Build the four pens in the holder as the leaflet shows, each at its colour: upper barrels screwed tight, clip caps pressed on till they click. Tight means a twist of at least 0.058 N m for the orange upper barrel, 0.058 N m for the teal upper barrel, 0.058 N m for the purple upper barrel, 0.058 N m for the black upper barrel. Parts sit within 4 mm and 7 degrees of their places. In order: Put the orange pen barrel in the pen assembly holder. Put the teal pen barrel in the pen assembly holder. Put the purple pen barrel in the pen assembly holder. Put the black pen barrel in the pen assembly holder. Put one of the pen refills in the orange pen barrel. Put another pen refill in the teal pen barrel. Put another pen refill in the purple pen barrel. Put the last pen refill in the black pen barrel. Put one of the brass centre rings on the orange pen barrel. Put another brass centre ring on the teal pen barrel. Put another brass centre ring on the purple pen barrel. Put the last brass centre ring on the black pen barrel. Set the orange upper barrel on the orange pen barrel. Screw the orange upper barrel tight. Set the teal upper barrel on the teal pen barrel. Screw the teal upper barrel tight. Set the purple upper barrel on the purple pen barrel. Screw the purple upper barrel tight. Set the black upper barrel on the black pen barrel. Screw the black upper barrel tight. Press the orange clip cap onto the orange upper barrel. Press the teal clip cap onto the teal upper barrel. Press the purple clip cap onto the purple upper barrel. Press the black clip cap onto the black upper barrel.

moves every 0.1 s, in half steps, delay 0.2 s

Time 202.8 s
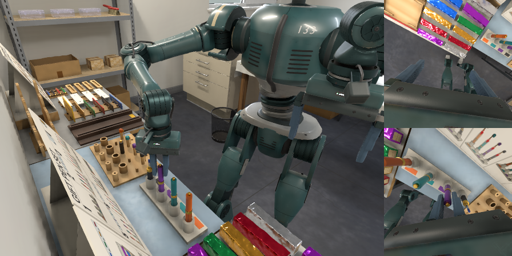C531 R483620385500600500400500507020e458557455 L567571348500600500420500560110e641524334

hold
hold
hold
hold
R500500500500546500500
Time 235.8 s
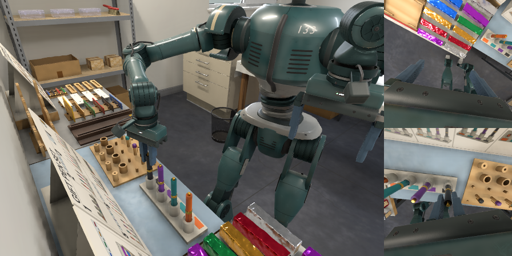C531 R473620398500600500407500536020e455560471 L567571348500600500420500560110e641524334

hold
hold
R500500500500500500488
hold
hold
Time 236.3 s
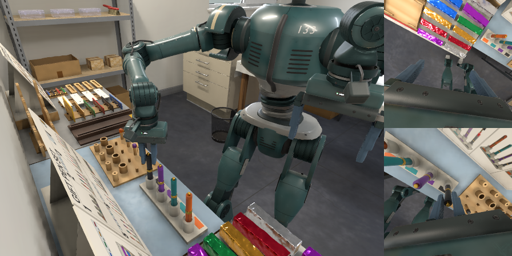C531 R473620398500600500400500507019e455559471 L567571348500600500420500560110e641524334

hold
hold
hold
R500500500500548500500
R500500500500594500500
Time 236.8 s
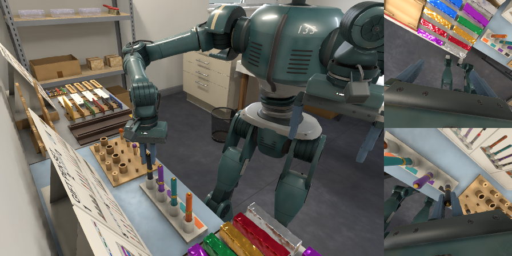C531 R473620398500600500400500507015e455559471 L567571348500600500420500560110e641524334

R500500500500608500500
R500500500500610500500
R500500500500610500500
R500500500500612500500
R500500500500612500500
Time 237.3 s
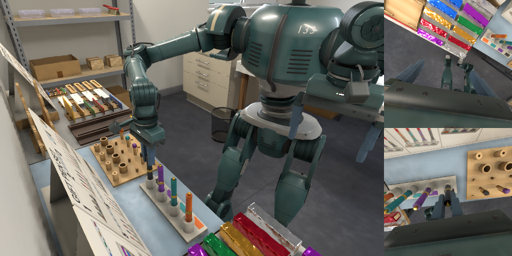C531 R473620398500600500449500586015e456562471 L567571348500600500420500560110e641524334

R500500500500612500500
R500500500500610500500
R500500500500610500500
R500500500500612500500e502506500
R500500500500612500500
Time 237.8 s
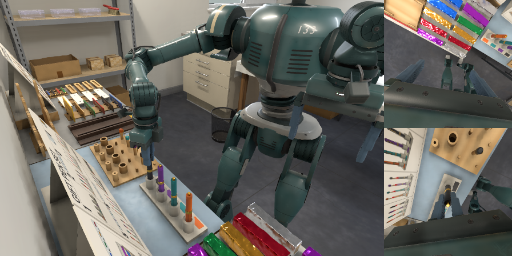C531 R473620398500600500549500587015e457565471 L567571348500600500420500560110e641524334

R500500500500612500500
R500500500500610500500
R500500500500610500500
R500500500500612498500
R500500500500612500500
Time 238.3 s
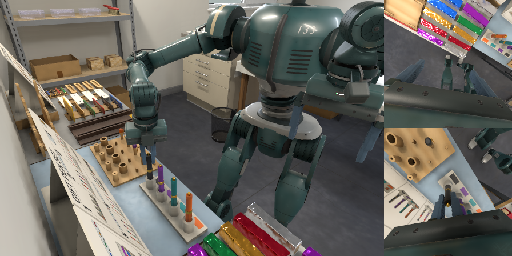C531 R473620398500600500600500500015e458568471 L567571348500600500420500560110e641524334

R502500500500608500500
R502500500500610500500
R502500500500610500500
R500500500500610500500
R500500500500612498500
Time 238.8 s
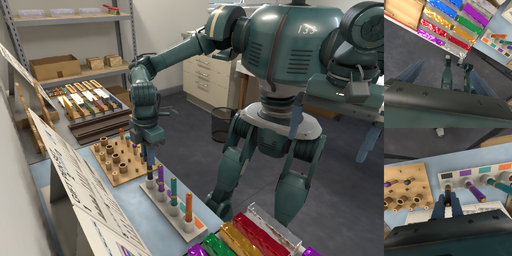C531 R473620398500600500550500414015e460572472 L567571348500600500420500560110e641524334

R500500500500610498500
R500500500500610500500
R502500500500610500500
R500500500500604500515
R500500500500566500505
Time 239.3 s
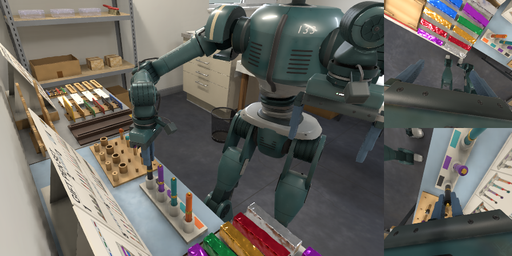C531 R473620398500600500451500413015e463578471 L567571348500600500420500560110e641524334

hold
hold
R500500500500492500500
R500500500500454500500
R500500500500412500500
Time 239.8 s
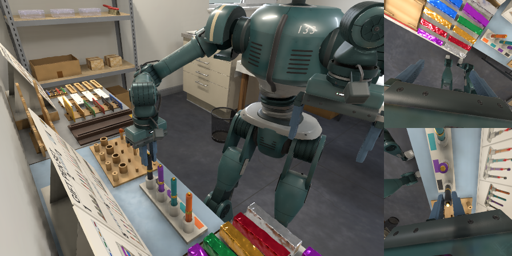C531 R473620398500600500429500429020e464579471 L567571348500600500420500560110e641524334

R500500500500392500500
R500498500500388500500
R500500500500388500500
R500500500500388500500
R500500500500390500500
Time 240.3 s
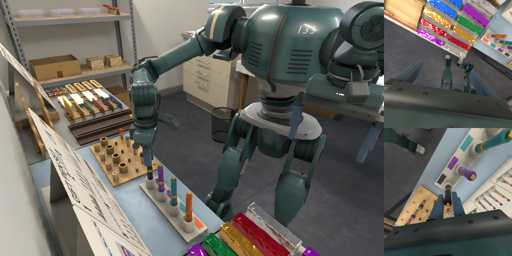C531 R473620398500600500516500401020e461574472 L567571348500600500420500560110e641524334

R500500500500390500500
R498500500500390500500
R500500500500388500500
R500500500500388500500
R500498500500390500500
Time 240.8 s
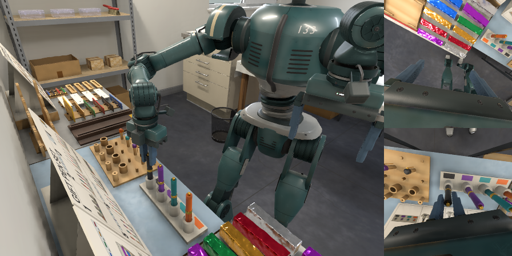C531 R473620398500600501594500465020e459569471 L567571348500600500420500560110e641524334

R500500500500390498500
R500500500500388498500
R500500500498390500500
R500498500498388500500
R500500500500388500500
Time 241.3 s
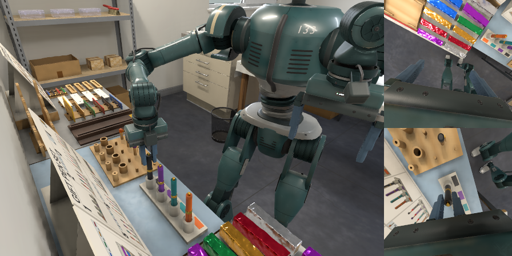C531 R473620398500600500578500563020e457566471 L567571348500600500420500560110e641524334

R500500500500390500500
R500500500500390500500
R500500500500390500500
R500500500500388500500
R500500500500388500500
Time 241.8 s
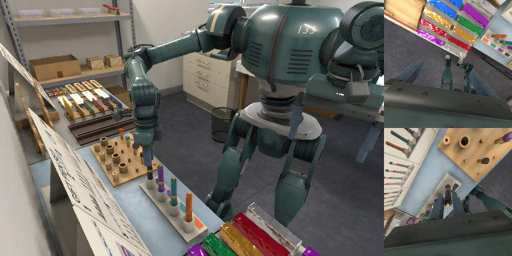C531 R473620398500600500484500599020e456562471 L567571348500600500420500560110e641524334

R500500500500390500500
R500500500500390500500
R500500500500390500500
R498500500500396500500
R500500500500434500500
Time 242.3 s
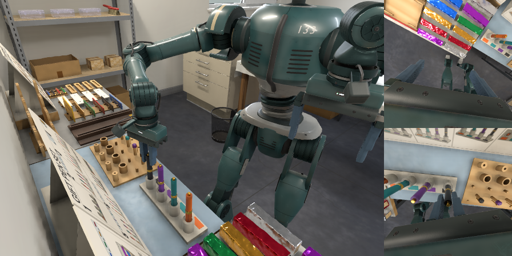C531 R473620398500600500407500536020e455560471 L567571348500600500420500560110e641524334

hold
hold
R500498500500500500480
hold
hold
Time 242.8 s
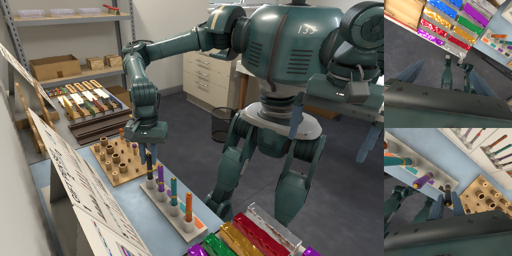C531 R473620398500600500400500507018e455559471 L567571348500600500420500560110e641524334

hold
hold
hold
R500500500500546500500
R500500500500594500500
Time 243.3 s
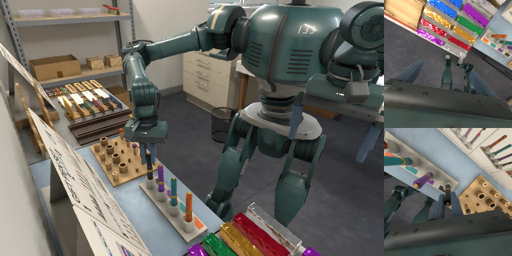C531 R473620398500600500400500507015e455559471 L567571348500600500420500560110e641524334

R500500500500610500500
R500500500500610500500
R500500500500610500500
R500500500500610500500
R500500500500610500500
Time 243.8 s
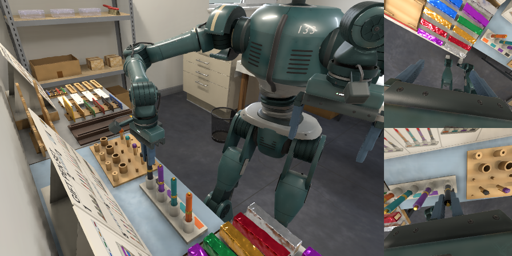C531 R473620398500600500450500587015e456562471 L567571348500600500420500560110e641524334

R500500500500612500500
R500500500500610500500
R500500500500610500500e502506500
R500500500502610500500
R500500500502612500500
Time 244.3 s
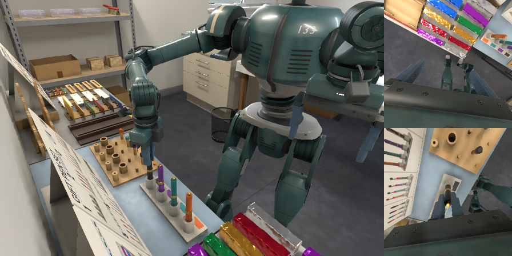C531 R473620398500600500549500587015e457565471 L567571348500600500420500560110e641524334

R500500502500612500500
R500500502500610500500
R500500502500610500500
R500500500502610498500
R500500500500612498500
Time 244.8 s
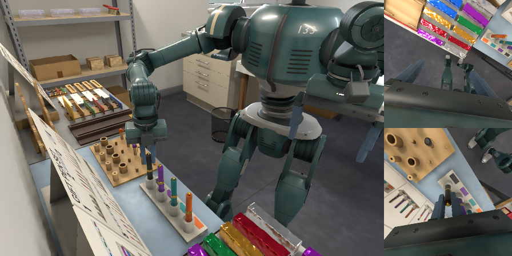C531 R473620398500600500600500501015e458568472 L567571348500600500420500560110e641524334

R502500500500610500500
R502500500502612500500
R502500500502610500500
R502500500500610498500
R500500500500612498500
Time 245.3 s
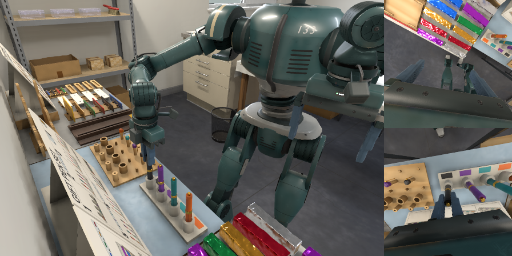C531 R473620398500600500551501414015e460572471 L567571348500600500420500560110e641524334

R500500500500612498500
R500500500500612500500
R500500500500612500500
R500500500502604500500
R500500500502566500500
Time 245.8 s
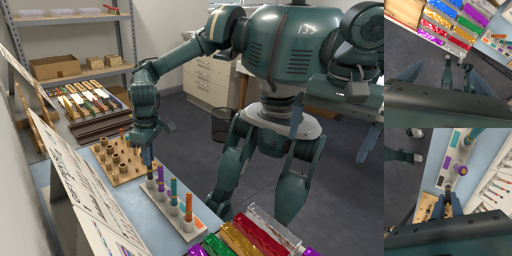C531 R473620398501600500451500413015e463577472 L567571348500600500420500560110e641524334

hold
hold
R500500502500502500500
hold
R500500502500500500500
R500500500500486500500
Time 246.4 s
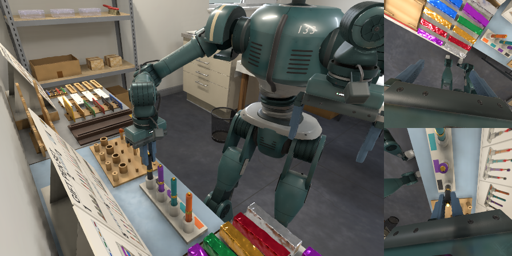C531 R473620398500600500428500430015e464579471 L567571348500600500420500560110e641524334

R500500500500476500500
R500492500502482500500
R500482500
R502486502500498500500
hold
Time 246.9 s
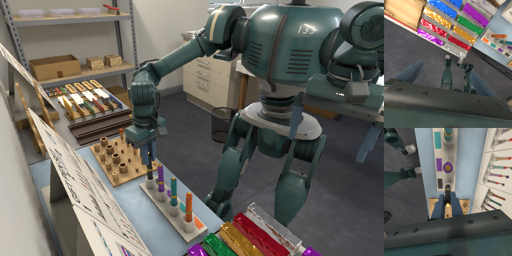C531 R473618398500600500437501422015e463578471 L567571348500600500420500560110e641524334

R500500500
R500500500
hold
hold
R500510500
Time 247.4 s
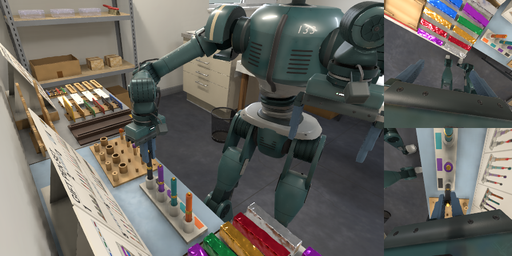C531 R473618398500600500437500422015e463577471 L567571348500600500420500560110e641524334

R500518500
R500514500
hold
hold
R500500500500500500515
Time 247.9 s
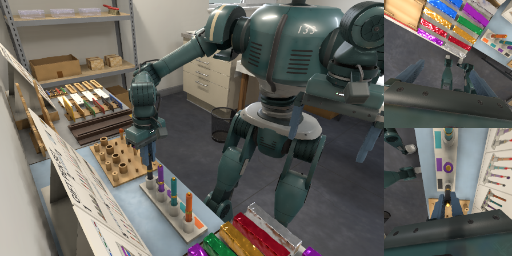C531 R473620398500600500437500422015e463578471 L567571348500600500420500560110e641524334

R500500500500500500513
hold
hold
hold
hold
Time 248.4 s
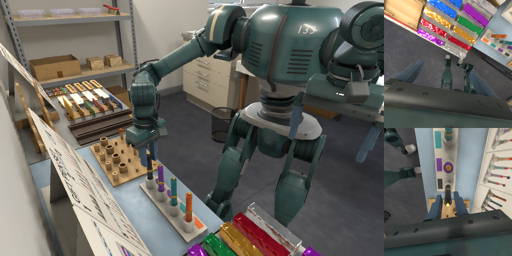C531 R473620398500600500437500422028e463578471 L567571348500600500420500560110e641524334

R500478500
R499454504500498500500
R491438515500486500500e476454508
R483436530500466500500e465428527
R474458544500434500500e472434548
R470484556500406500500
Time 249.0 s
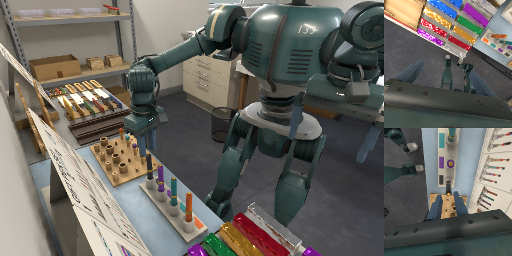C531 R471608402500600500448500415028e458569474 L567571348500600500420500560110e641524334

R470502558500394500500
R470510558500392500500
R468512558500390500500
R468514558500388500500
R468516556500390500500
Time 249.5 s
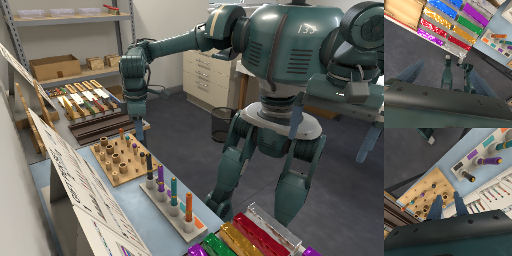C531 R462608417500600500540500409028e456559491 L567571348500600500420500560110e641524334

R468518556500390500500
R468518556500390500500
R468518556500390500500
R468518556500388502500
R468518556500390500500
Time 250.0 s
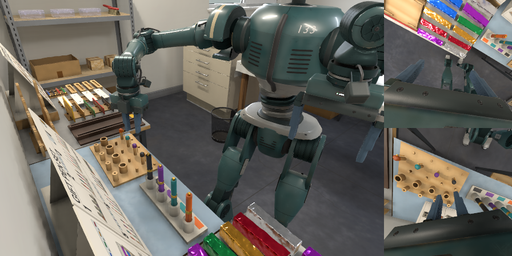C531 R454613432500600500599500489028e459552506 L567571348500600500420500560110e641524334

R468518556500390500500
R468518556500388500500
R471518554500390500500
R469518554500390500500
R469520554500390500500
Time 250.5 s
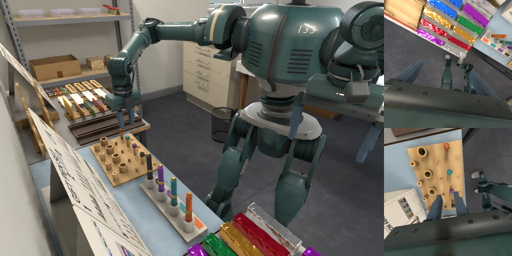C531 R445618447500600500560500580028e464544517 L567571348500600500420500560110e641524334

R469522554500388500500
R471522552500390500500
R473524550500398500500
R476526547500420500500
R477526541500448502500
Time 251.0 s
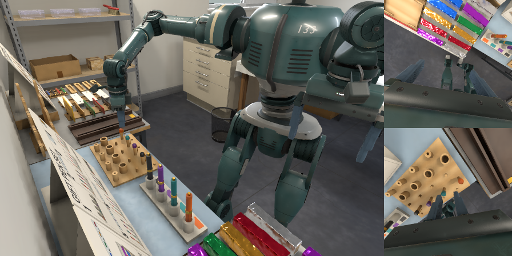C531 R437624461501600500464500593028e467538522 L567571348500600500420500560110e641524334

R483528530500474500500
R489524518
R496518510
R500510502
hold
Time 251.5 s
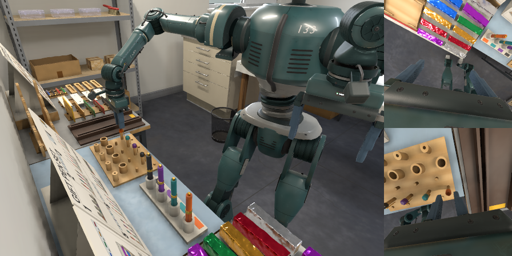C531 R433630468501600500443500582028e467537523 L567571348500600500420500560110e641524334

hold
R500500500
hold
R500502500
R500512500
R498524500
R498524500500498502500
R500516500
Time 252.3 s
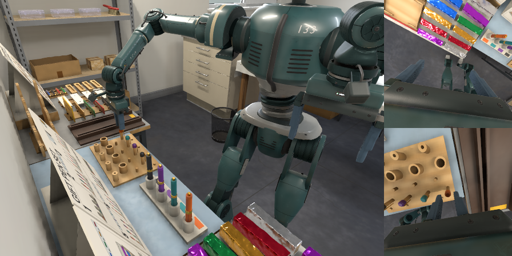C531 R433632468500600500443500582028e467539522 L567571348500600500420500560110e641524334

R502508500500500500500
hold
hold
R500500500500500500472
hold
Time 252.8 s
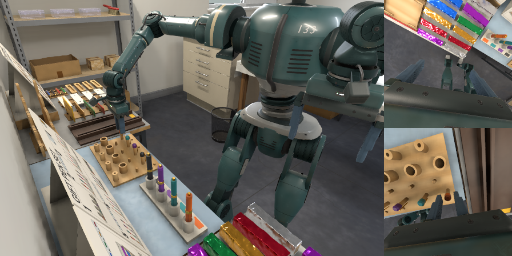C531 R433635468500600500442500582028e466540521 L567571348500600500420500560110e641524334

hold
hold
hold
hold
R500478500
R500454498
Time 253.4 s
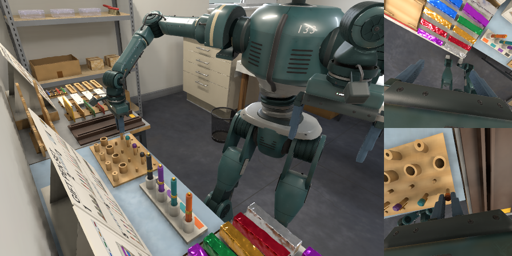C531 R433635468500600500442500582015e466540521 L567571348500600500420500560110e641524334

R503428494
R511414486
R522414465
R535428445
R544448428
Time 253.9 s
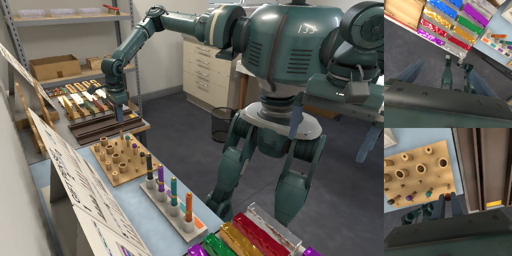C531 R434619466500600500442500582015e469533525 L567571348500600500420500560110e641524334

R550464419500498498500
R553476415
R555482414500498500500
R555486412e467556440
R553488412
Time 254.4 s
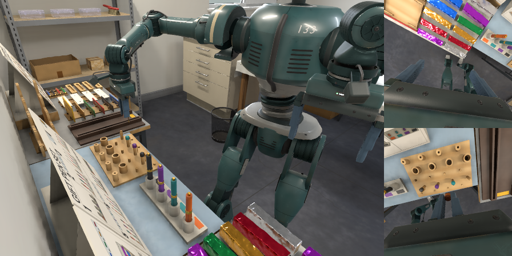C531 R448607446500600500441500581015e463544516 L567571348500600500420500560110e641524334

R556488410
R555488412
R555488412500498500500
R555488414
R555488414
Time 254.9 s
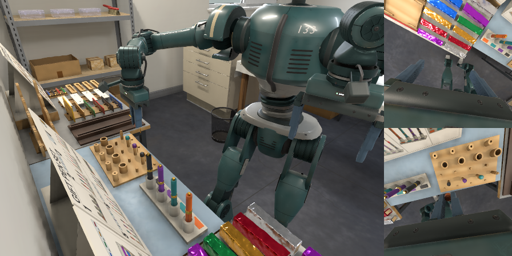C531 R463604422500600500441500581015e456558493 L567570348500600500420500560110e641524334

R555488412e497514398
R555490414498498500500e500494401
R555488412e502478403
R555488414e510480402
R555488414e516476405
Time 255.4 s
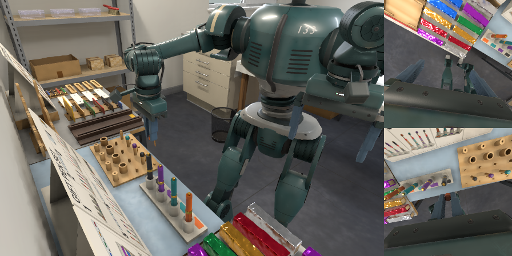C531 R478601398500600500440500580015e456560465 L567570348500600500420500560110e641524334

R555488414e524476407
R553490414498498500500e533486408
R553496414e541496414
R550502419e546498418
R544512430
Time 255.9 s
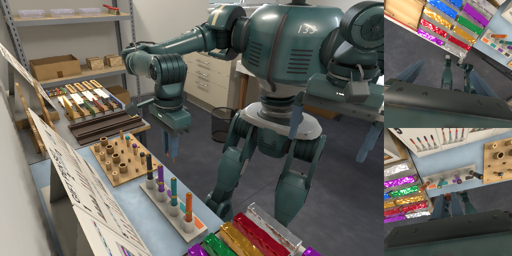C531 R494598374500600500439500579015e464556439 L567570348500600500420500560110e641524334

R533522447
R519526469
R509524485
R503518494
R500510498
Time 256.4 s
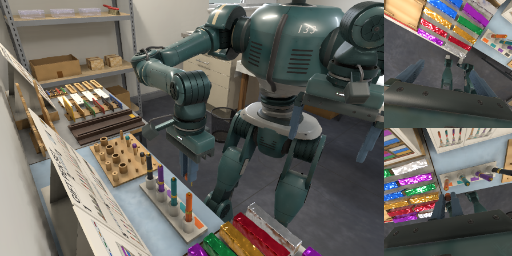C531 R503602360500600500439500579015e473557428 L567571348500600500420500560110e641524334

R500504500
hold
hold
hold
R500510500
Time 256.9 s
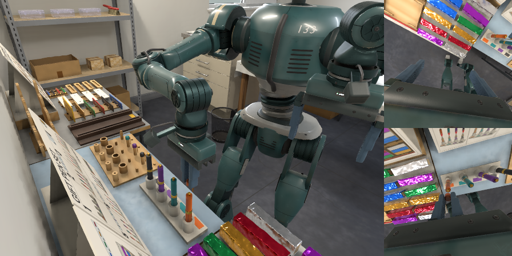C531 R503604359500600499439500579015e473558427 L567571348500600500420500560110e641524334

R500522502
R500528500
R498526498
R498522498
R500518500
R500514500
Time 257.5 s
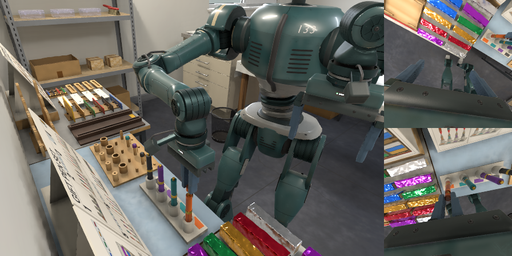C531 R503610359500600500439500579015e474560428 L567571348500600500420500560110e641524334

R500514500
R500514500
R502518502
R500518502502500500500
hold
